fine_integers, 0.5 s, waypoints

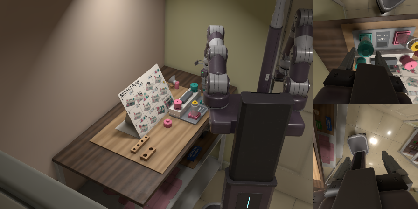R 289 -199 1140, 0 0 -100, 0 -100 0, 94. L 525 185 1016, -1 -1 -100, -73 68 0, 60. Base. Camera -1429 407 2250, 81 4 -58, 5 -100 0
28883,-19928,113966,-31408,-1,37,9400,52464,18542,101621,12524,-28712,38,6006,0,0,0

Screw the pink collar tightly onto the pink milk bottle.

28854,-19941,113974,-31417,0,15,9400,50357,20709,104574,16354,-26782,-31,6006,13,-3,-3
